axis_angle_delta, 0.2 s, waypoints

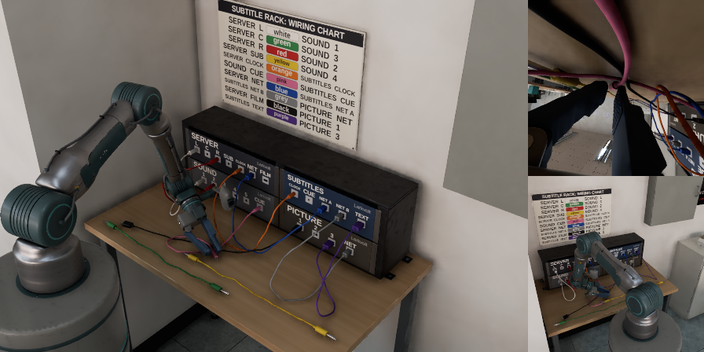R 487 -174 22, -40 -75 -52, 83 -54 14, 15. Base. Camera -738 -980 1170, 76 40 -52, 46 -89 -1

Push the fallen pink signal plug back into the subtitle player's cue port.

position: 0.1 -0.1 -0.5; rotation: 0.41 0.87 0.27 0.1
